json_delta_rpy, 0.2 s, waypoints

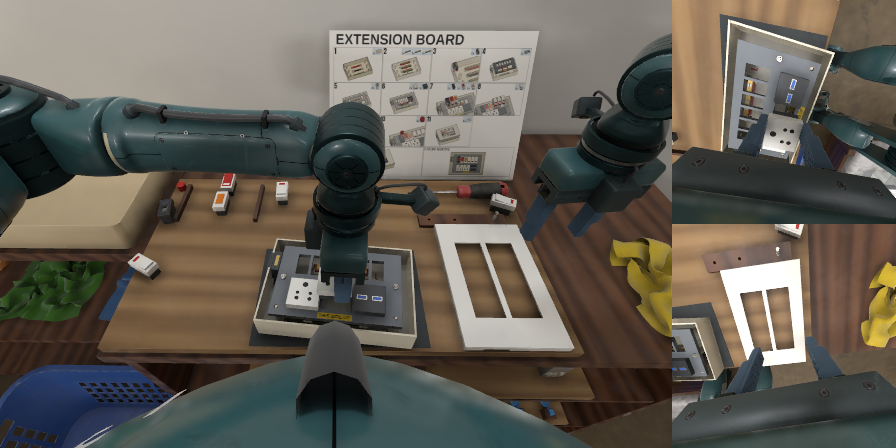R 399 -301 162, 0 -1 -100, 9 -100 1, 60. L 346 -12 124, -1 1 -100, -100 8 1, 44. Base. Head 0 49. Camera 107 -1 505, 66 0 -75, 0 -100 0

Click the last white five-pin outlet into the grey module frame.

{"right": {"position": {"x": 0.0, "y": 0.3, "z": 0.0}, "rotation": {"roll": -0.1, "pitch": 0.0, "yaw": -0.1}}, "left": {"position": {"x": 0.0, "y": -3.0, "z": -8.0}, "rotation": {"roll": -0.2, "pitch": 0.3, "yaw": -1.5}, "grip": 0.31}, "head": {"pan": -0.1, "tilt": 0.0}}
